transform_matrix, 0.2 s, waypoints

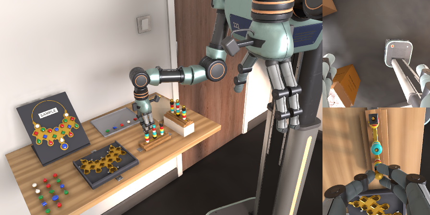R 460 -212 98, 0 0 -100, -32 95 0, 4, tips 0 -10 146, 12 9 147, -12 12 146. L 349 384 495, 0 0 -100, 0 -100 0, 126, tips 0 75 145, 12 -74 147, -12 -74 147. Base. Camera 630 745 739, -22 -84 -49, -95 29 -8
right matrix: -0.947 -0.320 0.000 0.460 -0.320 0.947 -0.001 -0.212 0.000 -0.001 -1.000 0.098; gripper: 0.004; thumb: 0.000 -0.010 0.146; index: 0.012 0.009 0.147; middle: -0.012 0.012 0.146
left matrix: 1.000 0.000 -0.002 0.349 0.000 -1.000 -0.001 0.384 -0.002 0.001 -1.000 0.495; gripper: 0.126; thumb: 0.000 0.075 0.145; index: 0.012 -0.074 0.147; middle: -0.012 -0.074 0.147
base: 0.000 0.000 0.000

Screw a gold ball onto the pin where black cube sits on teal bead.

right matrix: -0.983 0.182 0.000 0.458 0.182 0.983 -0.002 -0.212 0.000 -0.002 -1.000 0.098; gripper: 0.000; thumb: 0.000 -0.005 0.144; index: 0.012 0.004 0.145; middle: -0.012 0.008 0.145
left matrix: 1.000 0.000 -0.001 0.349 0.000 -1.000 0.000 0.385 -0.001 0.000 -1.000 0.495
